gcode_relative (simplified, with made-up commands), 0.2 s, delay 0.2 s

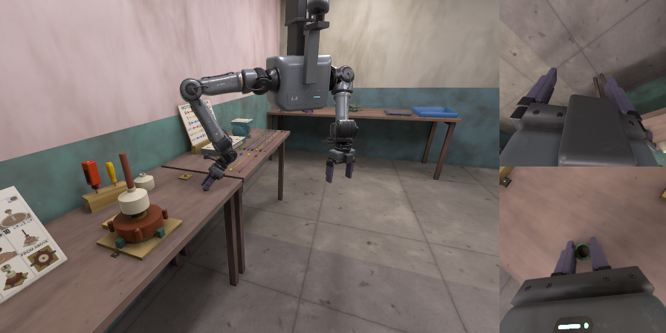R 87 -573 826, 2 -67 -74, -100 -3 0, 29. L 461 -44 949, 0 0 -100, 7 -100 0, 94. Base. Camera 1197 -672 1374, -88 28 -38, 31 95 -3

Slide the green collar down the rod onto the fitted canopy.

T1 G91 G1 X1.7 Y-2.0 Z12.4 A0.0 B0.0 C0.0 S0.0
